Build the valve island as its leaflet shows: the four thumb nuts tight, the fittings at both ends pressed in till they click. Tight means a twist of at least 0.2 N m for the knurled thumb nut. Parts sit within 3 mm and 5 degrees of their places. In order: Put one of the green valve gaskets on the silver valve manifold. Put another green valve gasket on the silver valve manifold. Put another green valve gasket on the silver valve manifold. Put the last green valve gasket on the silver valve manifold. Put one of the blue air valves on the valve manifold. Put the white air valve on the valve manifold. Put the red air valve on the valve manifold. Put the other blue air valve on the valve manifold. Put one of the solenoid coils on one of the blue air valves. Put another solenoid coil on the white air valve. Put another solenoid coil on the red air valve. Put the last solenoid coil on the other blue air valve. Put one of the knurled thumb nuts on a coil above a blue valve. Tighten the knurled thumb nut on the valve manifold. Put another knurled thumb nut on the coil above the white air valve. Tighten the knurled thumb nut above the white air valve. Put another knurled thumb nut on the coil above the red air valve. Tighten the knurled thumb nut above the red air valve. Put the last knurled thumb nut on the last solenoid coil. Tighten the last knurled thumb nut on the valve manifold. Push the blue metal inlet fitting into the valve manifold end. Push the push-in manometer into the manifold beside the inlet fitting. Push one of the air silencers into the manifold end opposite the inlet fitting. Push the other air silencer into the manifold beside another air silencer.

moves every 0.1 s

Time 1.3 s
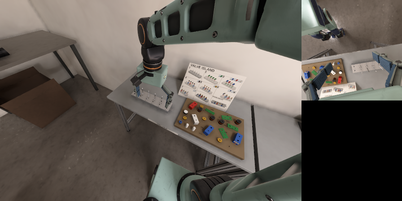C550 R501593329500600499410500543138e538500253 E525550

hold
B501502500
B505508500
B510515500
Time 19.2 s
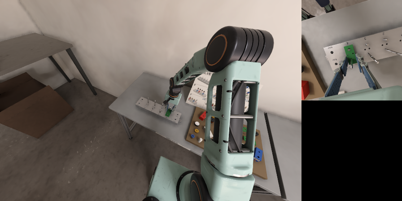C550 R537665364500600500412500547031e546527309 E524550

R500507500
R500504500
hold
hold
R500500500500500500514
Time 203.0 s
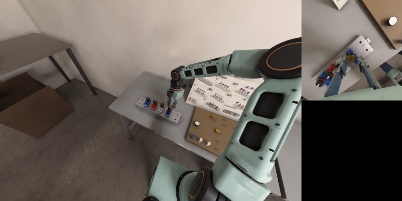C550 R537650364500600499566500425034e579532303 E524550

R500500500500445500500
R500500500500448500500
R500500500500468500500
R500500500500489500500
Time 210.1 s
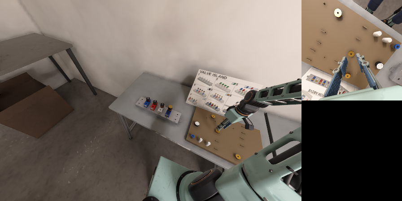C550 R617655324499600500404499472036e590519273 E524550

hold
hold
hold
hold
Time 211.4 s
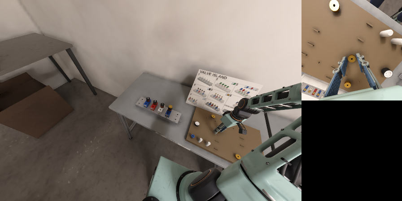C550 R617668324500600500404500472036e595525279 E524550

R500502500
hold
hold
R500500500500500500480
hold
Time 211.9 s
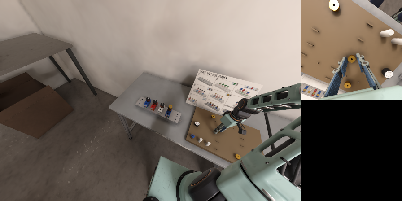C550 R617668324500600500404500472036e595525279 E524550

hold
hold
hold
hold
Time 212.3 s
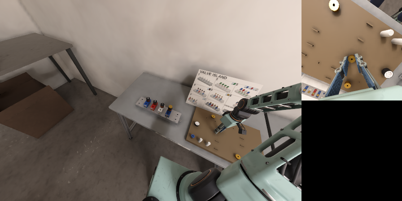C550 R617668324500600500404500472026e595525279 E524550

hold
hold
R500490500
R500477500
R496462502500499500500
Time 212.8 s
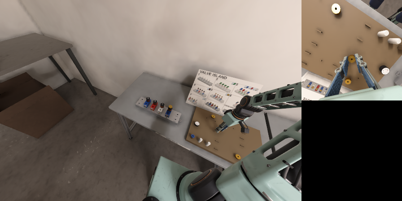C550 R617661324500600500404500472026e593523277 E524550

R491454505500498500500
R479455510499495501500
R466465516499492501500
R457478522500490500500
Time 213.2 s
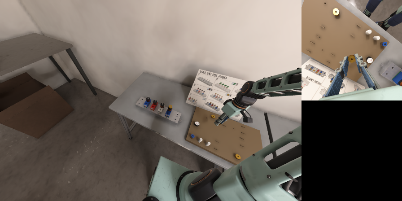C550 R607644329500600500407500463026e582513271 E524550

R452490525500489500500
R450497526500488501500
R450500525500488501500
R450500525500488501500
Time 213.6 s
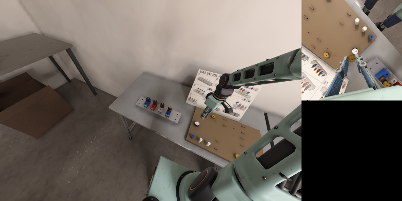C550 R585642340500600499415500447026e575512276 E524550

R450500525500488500500
R451500525500488500500
R450500526500488501500
R450500526500488501500e493508520
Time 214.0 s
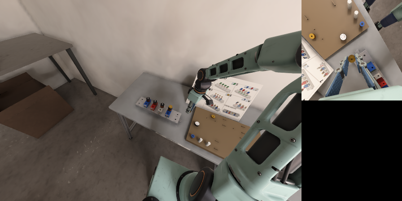C550 R563642351500600499426499433026e570514285 E524550

R450500526501488500500e492509521
R450500525501488500500
R450500525501489501500
R450500525500489501500
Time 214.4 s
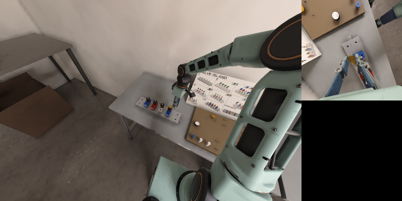C550 R545642361500600499437500422026e565518295 E524550

R451500525500488500500
R457501522501489500500
R465502518501492501500
R478505511501495501500
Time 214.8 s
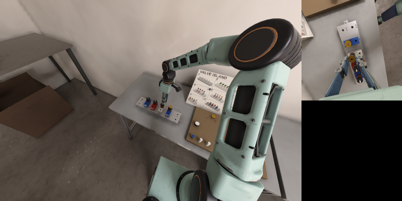C550 R524643371500600499451499413026e558525305 E524550

R489509505
R497507502500499500500
R500502500
hold
hold
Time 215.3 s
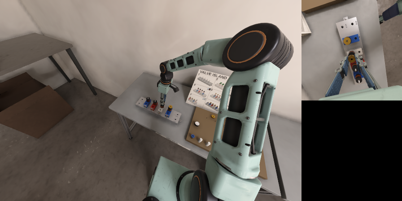C550 R523645372500600499452499412026e557527308 E524550

hold
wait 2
R500503500
R500506500
R500508500
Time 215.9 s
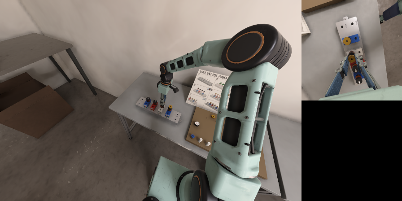C550 R523647372500600499452499412026e557527308 E524550

R500507500
hold
hold
hold
R500502500
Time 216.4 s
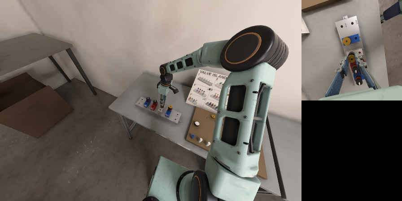C550 R523648372500600499452499412026e557528309 E524550

R500504500501504500500
R500504500501522500500
R500501500500541500500
R500501500500550500500
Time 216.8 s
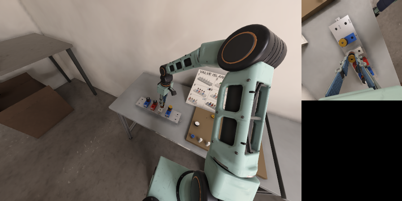C550 R523649372500600500427500431026e554527309 E524550

R500501500500553500500
R500501500500552500500
R500501500500553500500
R500501500500552500500
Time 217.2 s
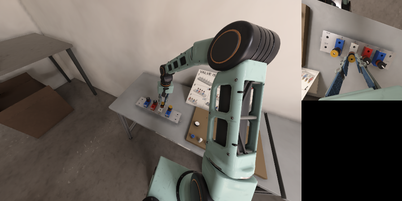C550 R523649372500600500400500503026e546525307 E524550

R500501500500552500500e487498498
R500501500500552500500
R500501500500552500500
R501501500500553500500
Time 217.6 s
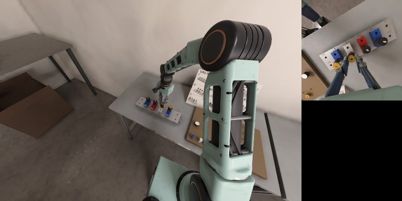C550 R523649372500600499431500573026e540524306 E524550

R501501500500553500500
R501501499500552500500
R500501499500552499500
R500501499500552499500
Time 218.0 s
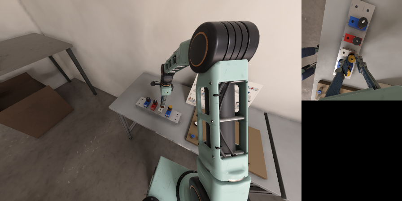C550 R523649372500600500504500600026e533523305 E524550

R501501499500552500500
R501501499500551500500
R500501499499550499500
R500501499499539499500
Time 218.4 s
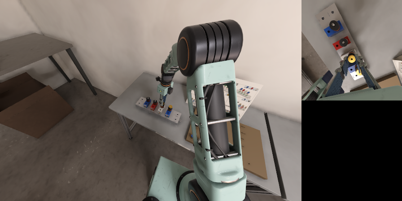C550 R523649372500600500572500569026e526524304 E524550

R500501499500525500514
R500501499500504500508
R500501500500485500500
R500500500500466500500
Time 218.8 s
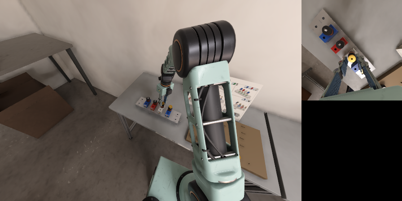C550 R523650372500600500579500561034e524524304 E524550

R500499500500452500500e518498503
R500499500500446500500
R500500501500445500500
R500500500500445500500
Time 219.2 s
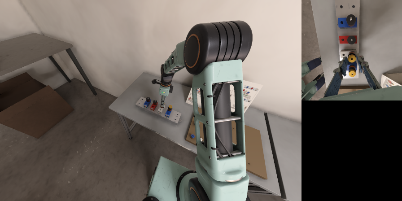C550 R523650372500600499515501599034e532523305 E524550

R500500500500445500500
R500500500500445500500
R500500500500444500500
R500500500500444500500
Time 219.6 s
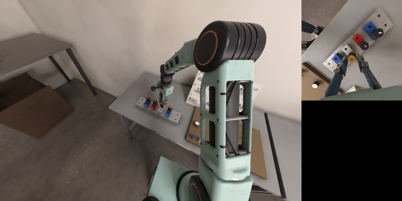C550 R523650372500600500437500577034e539524306 E524550

R501500500500445500500
R500500500500445500500e521504504
R500500500500446500500
R500500500500446500500
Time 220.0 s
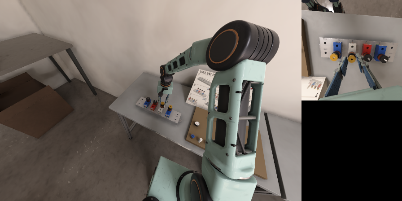C550 R523650372500600500401500516034e547525307 E524550

R500500500499445500500
R500500500499446500500
R500501501500445500500
R500501500500444500500
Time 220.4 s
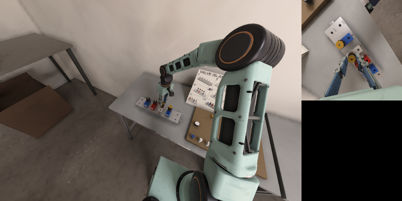C550 R523650372500600499421500439034e554527309 E524550

R500500500500445500500
R501500500500445500500
R501500500500445500500
R500500500500445500500e521512504
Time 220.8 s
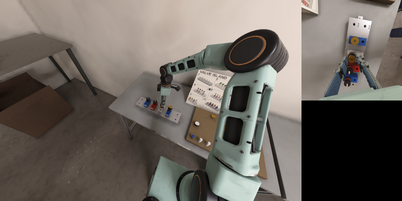C550 R523650372500600499503499400034e562531310 E524550

R500500500500446500500
R500501500500445500500
R500501500500445500500
R500500500500445500500
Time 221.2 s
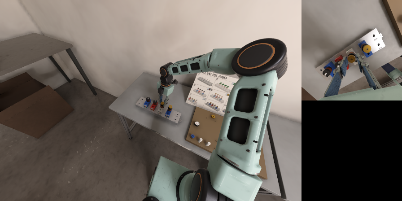C550 R523650372500600499575500434034e570536312 E524550

R500500500500445500500
R500500500500446500500
R500500500500449500500e515515503
R500500500500468500500
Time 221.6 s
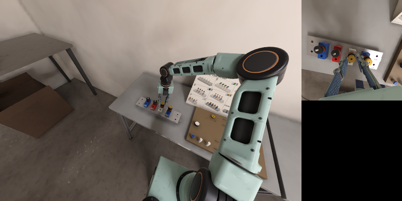C550 R523650372500600500600500509034e576542313 E524550

R500500500500488500500
hold
R500500500500500500483
hold
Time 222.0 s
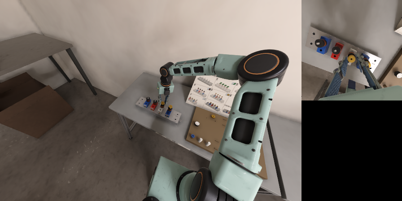C550 R523649372500600500598500520034e577543313 E524550

hold
hold
R501500500
hold
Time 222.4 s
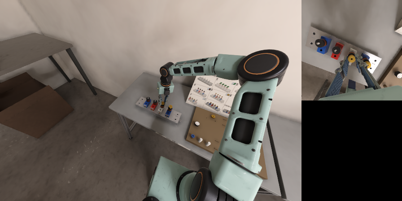C550 R523650372500600500598500520026e577543313 E524550

hold
hold
R501500500500523500500
R501500500500546500500
R501500500500555499500
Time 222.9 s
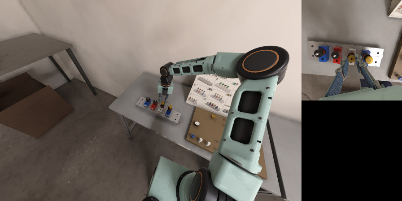C550 R523650372499600499597500477025e575540313 E524550

R501500500500557499490
R501500500500556500500e485488497
R501500500500555500500
R501500500500555500500
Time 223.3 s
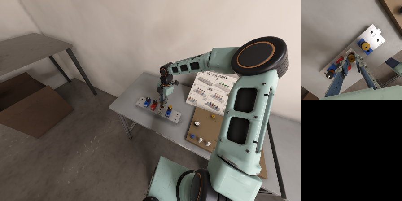C550 R523650372499600500548500412024e568534311 E524550

R501500500500556500500
R501500500500556500500
R501500500499555500500
R501500500499555500500
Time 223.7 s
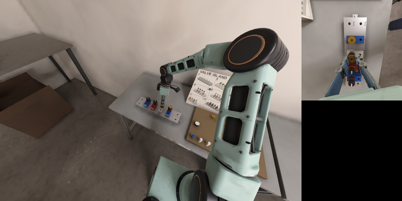C550 R523650372499600500478500402024e560529309 E524550

R501500499500556499500e484493498
R501500499500556499500
R501500499499555500500
R501500499499554500500
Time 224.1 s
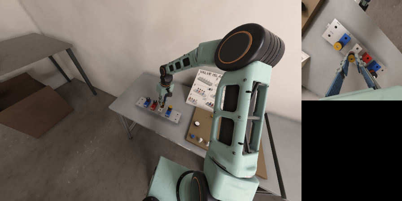C550 R523650372500600500408500460024e553527308 E524550

R501500499500555500500
R501500499500555500500
R500500499500555500500
R500500499500555500500
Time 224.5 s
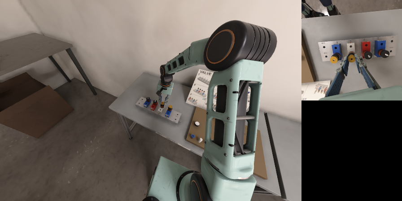C550 R523650372500600500408500540024e545524307 E524550

R500500499500555500500
R500500499500556500500
R500500499500554500500
R500500499500555500500
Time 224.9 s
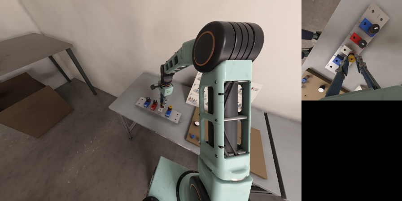C550 R523650372500600500459500591024e537524306 E524550

R500500499500555500500
R500500499500555500500
R500500499500556500500
R500500499500555500500
